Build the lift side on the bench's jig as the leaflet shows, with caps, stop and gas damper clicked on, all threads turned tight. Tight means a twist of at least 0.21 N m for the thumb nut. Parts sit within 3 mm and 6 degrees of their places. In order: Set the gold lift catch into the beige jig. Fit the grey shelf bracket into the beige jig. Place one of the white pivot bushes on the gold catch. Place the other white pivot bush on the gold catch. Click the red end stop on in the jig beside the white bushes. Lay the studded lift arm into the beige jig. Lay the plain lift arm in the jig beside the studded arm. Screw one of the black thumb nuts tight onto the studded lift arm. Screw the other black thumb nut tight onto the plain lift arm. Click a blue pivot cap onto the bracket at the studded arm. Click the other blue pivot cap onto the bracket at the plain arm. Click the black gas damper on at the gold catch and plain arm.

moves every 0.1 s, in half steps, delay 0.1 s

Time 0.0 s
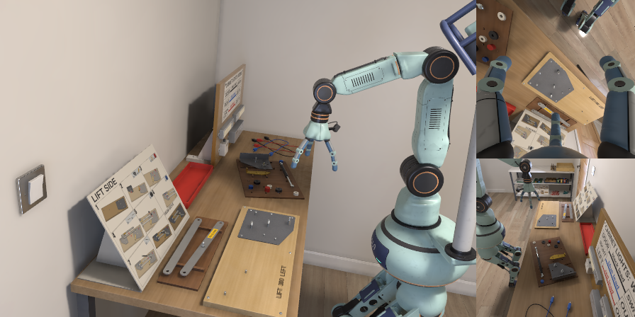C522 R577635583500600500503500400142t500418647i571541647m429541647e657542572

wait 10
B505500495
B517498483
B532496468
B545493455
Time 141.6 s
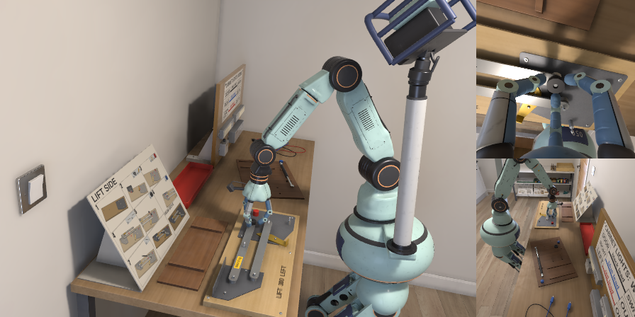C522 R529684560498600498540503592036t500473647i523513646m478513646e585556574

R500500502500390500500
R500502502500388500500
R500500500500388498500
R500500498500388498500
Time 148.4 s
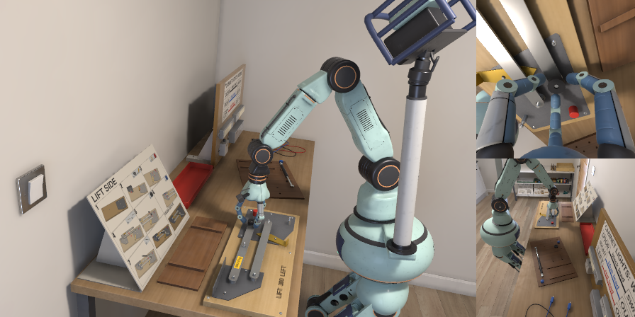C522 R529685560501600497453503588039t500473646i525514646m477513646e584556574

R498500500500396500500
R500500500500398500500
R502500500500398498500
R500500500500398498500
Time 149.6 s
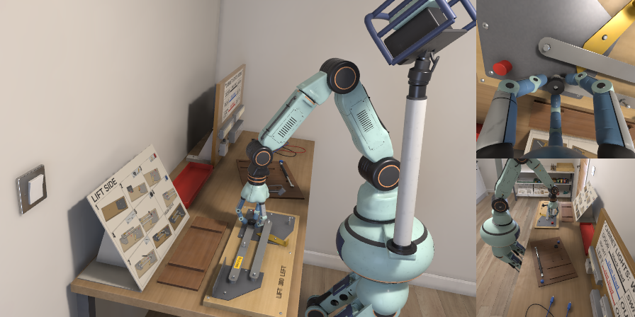C522 R529685560502600503465503406032t500477646i521512646m479512646e583557572

Rt500501499i499499499m502499499
Rt500507497i491494495m510494495
Rt500513494i483490491m517490491
R500498500500506500500t500515492i480488488m520488488
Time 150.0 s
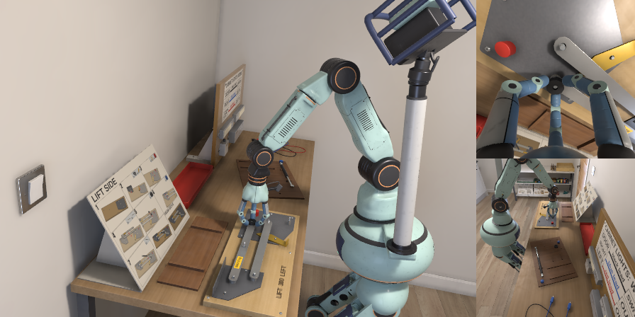C522 R529685560501600503491503400026t500480646i517510646m481511646e584557572

R500498500500536500500t500516492i480488488m521488488
R500498502500570500500
R500498502500586500500t500516492i479487487m521487487
R500498500500588500500t500517491i477486485m522485485
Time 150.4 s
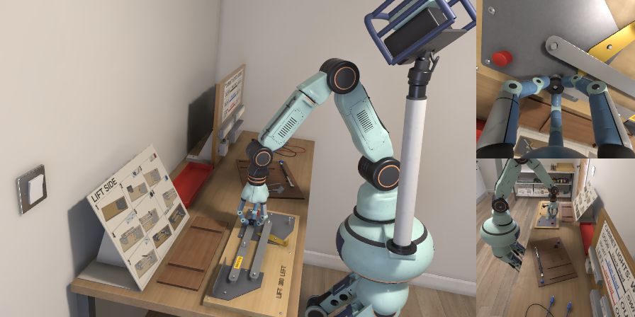C522 R529685560502600503466503406022t500481645i516510645m483511645e583557572

R502498500500588500500t500520489i475485482m525483483
R502498502500588500500t500522487i472484479m527482480
R502498502500588500500
R502498502500588500500t500522488
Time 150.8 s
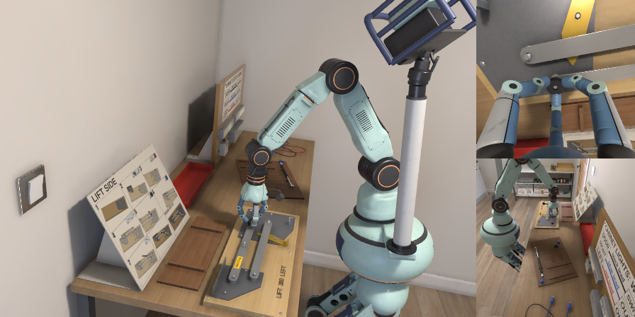C522 R529685560503600501415503447022t500482645i516510645m484511645e583557573

R502498502500588500500i472483480m526481480
R502496502500588500500
R502496500500588500500
R504498501500586500500
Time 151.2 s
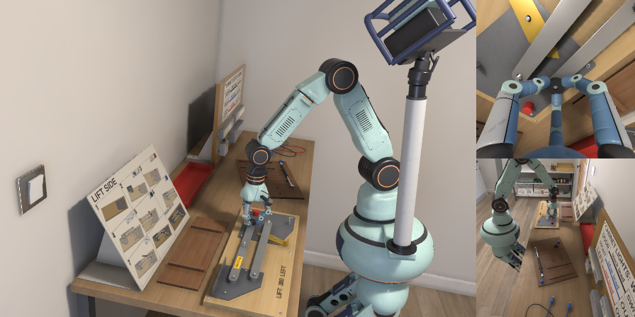C522 R529685560503600499401503510022t500482645i516510645m484511645e583557573

R504498503500588500500
R504496501500588500500
R504496501500588500500
R504496501500588500500
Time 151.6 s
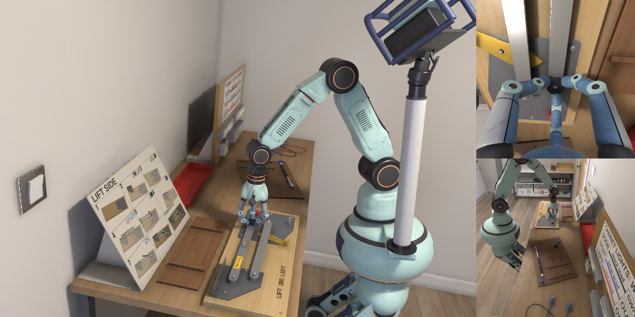C522 R529685560502600497422503562022t500481645i516510645m484511645e583557574

R504496501500588500500i471484479m525480481
R504496501500588500500
R502496498500588500500
R502496498500588500500i470486479m523479481
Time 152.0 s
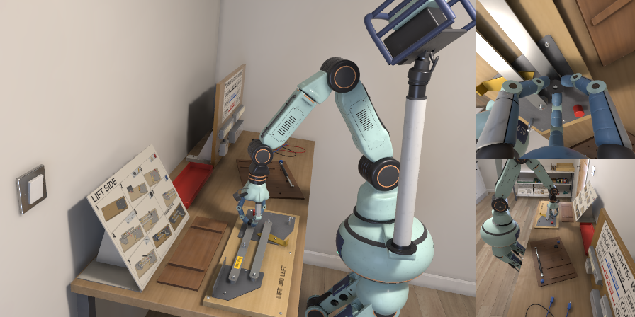C522 R529685560500600497484503599022t500481645i517508645m486512645e584556574

R502496498500588500500
R502496498500584500500i468488479m521477482
R500496500500566500500
R500496500500544500500i466490478m518475482
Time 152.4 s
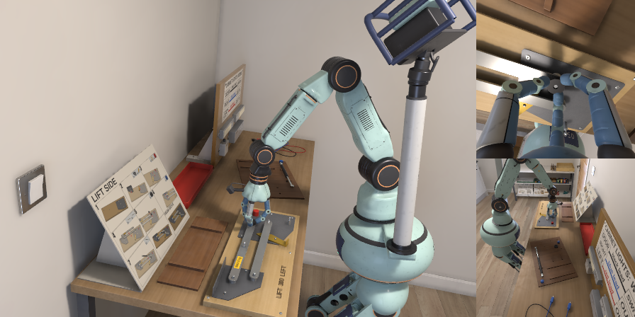C522 R529685560498600497546503589022t500481645i519506645m488513644e585556574

R500500500500490500500
Rt501523487i466491478m517473482
hold
hold
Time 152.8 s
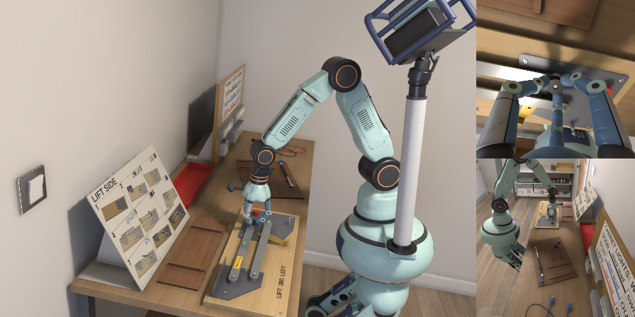C522 R529685560497600497550504586022t500481645i518507645m486512645e585556574

hold
Rt501516492i476491486m514481488
Rt500505498i492498497m504494497
Rt500499500i501501500m499501500
Rt500497500i502502500m497501500
Rt500495500i503503500m496502500
hold
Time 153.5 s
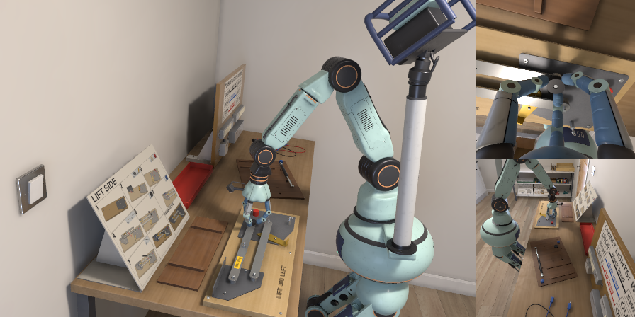C522 R529685560497600497551504586028t500478646i521509646m484514645e585556574

Rt500498500
Rt500498500i502502500m496500500
R500498500t500498501i502503501m496499501
R500492500t500498501m495499502
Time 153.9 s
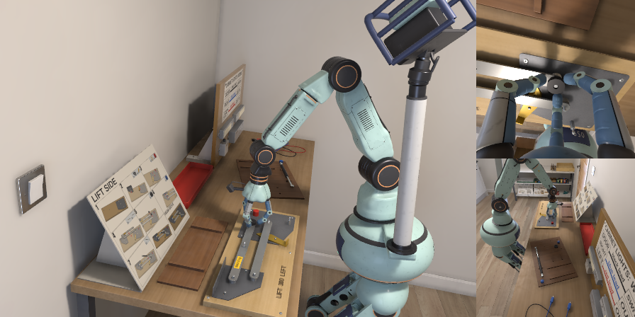C522 R529685560498600497551504586033t500475646i522511646m481515645e585556574

R501482504500498500500
R503470515500488500500t500499500
R502460529502474500500t500498500i501502500m498501500
R504462550502456500500
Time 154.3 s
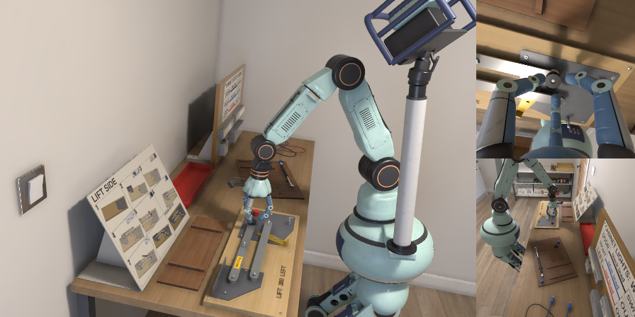C522 R529681561498600497548504588038t500473646i524513647m476514647e588554575

R506472564502442500500i501501500
R508484575502434500500
R507492577502432500500
R507496579504430501500
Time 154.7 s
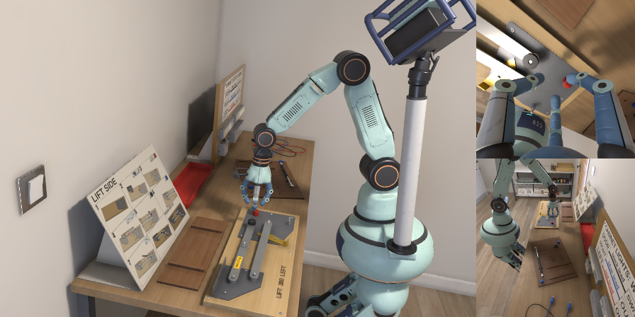C522 R531675576498600497504503600042t500471647i525514647m475515647e593551579

R507498579504430501500
R507500579502430500500
R509502579502428500500
R507500579504428501500
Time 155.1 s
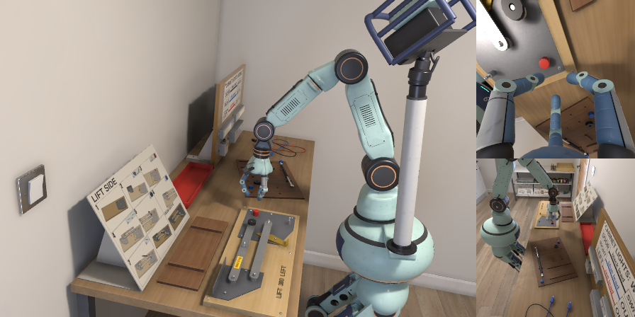C522 R532674593498600497453501588042t500471647i525514647m475515647e594551584

R507500579504428501500
R507500579504430501500
R509500579502430498500
R509500579502428498500
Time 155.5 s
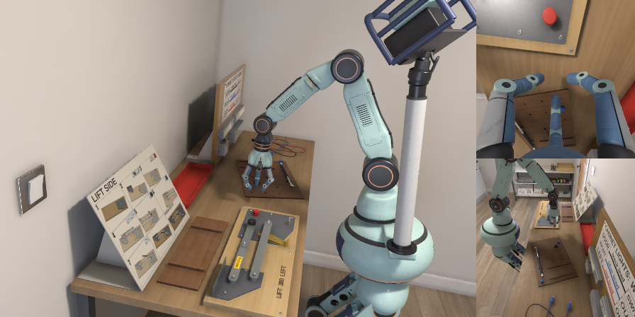C522 R534674610498600498415499553042t500471647i525514647m475515647e594552590

R507500579502430500500
R507500579504430501500
R509502579504430501500
R507500579502428500500
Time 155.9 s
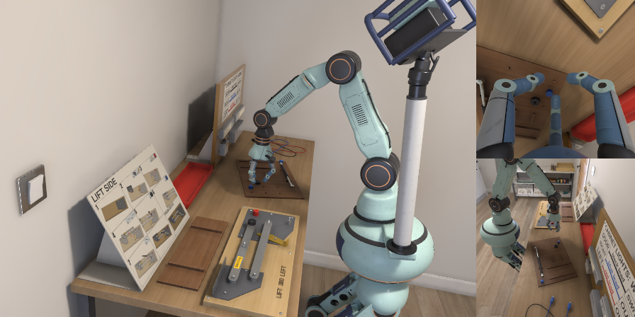C522 R535674627499600499400499503042t500471647i525514647m475515647e592554596

R507502579502428498500
R507506577502430498500
R508514575502432500500
R507526569502440500500
